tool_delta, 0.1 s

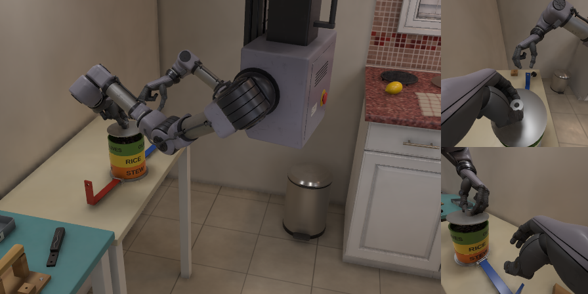R -249 761 1710, -14 86 -49, -98 -20 -7, 38, tips 15 20 124, 23 73 126, 5 73 125, -11 40 66, -27 38 59. L -321 733 1521, 47 88 7, 15 0 -99, 19, tips 15 -29 124, 22 -63 126, 5 -63 125, -12 -43 56, -28 -40 50. Base. Camera 932, 1 48 88, 100 -2 0

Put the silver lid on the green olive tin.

R500500500500500500501t500500500i500500500m500500500r500501500l500500500 L498501508499500501485t503479493i499514495m500509496r500501500l500501501 B500500500
